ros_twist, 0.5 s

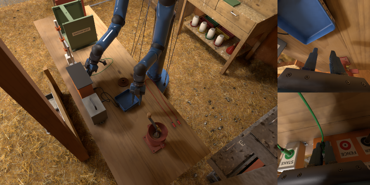R 610 92 60, 50 1 -86, -1 100 0, 12. L 430 477 91, 32 38 -87, -76 65 0, 36. Base. Camera 762 961 1102, -32 -45 -84, -85 53 4

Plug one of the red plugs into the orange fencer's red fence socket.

right_twist: {linear: {x: -0.001, y: 0.001, z: 0.002}, angular: {x: 0.00, y: 0.00, z: 0.00}}
right_gripper: {position: 0.036}
left_twist: {linear: {x: -0.155, y: 0.188, z: -0.016}, angular: {x: 0.00, y: 0.00, z: 0.51}}
left_gripper: {position: 0.036}
cmd_vel: {linear: {x: -0.002, y: 0.000}, angular: {z: 0.000}}
